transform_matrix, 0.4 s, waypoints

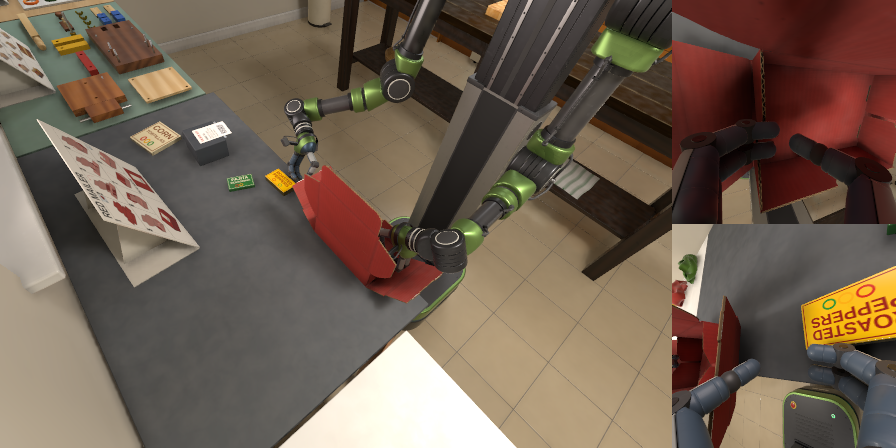R 471 -284 45, 52 52 -68, 6 -81 -58, 45, tips 0 -31 130, 12 30 131, -12 30 131. L 471 93 67, 7 -33 -94, -5 -94 33, 10, tips 0 14 129, 12 -13 131, -12 -14 131. Base. Camera 943 341 864, -44 -41 -80, -76 65 8
right matrix: 0.854 0.061 0.517 0.471 -0.259 -0.812 0.523 -0.284 0.452 -0.580 -0.678 0.045; gripper: 0.045; thumb: 0.000 -0.031 0.130; index: 0.012 0.030 0.131; middle: -0.012 0.030 0.131
left matrix: 0.996 -0.055 0.070 0.471 -0.028 -0.942 -0.334 0.093 0.084 0.331 -0.940 0.067; gripper: 0.010; thumb: 0.000 0.014 0.129; index: 0.012 -0.013 0.131; middle: -0.012 -0.014 0.131
base: 0.000 0.000 0.000

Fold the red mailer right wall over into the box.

right matrix: 0.860 0.119 0.497 0.478 -0.237 -0.769 0.594 -0.242 0.453 -0.629 -0.632 0.072; gripper: 0.046; index: 0.012 0.030 0.130
left matrix: 0.997 -0.051 0.052 0.471 -0.029 -0.938 -0.346 0.094 0.067 0.343 -0.937 0.059; gripper: 0.018; thumb: 0.000 0.014 0.130; index: 0.012 -0.025 0.138; middle: -0.012 -0.015 0.131
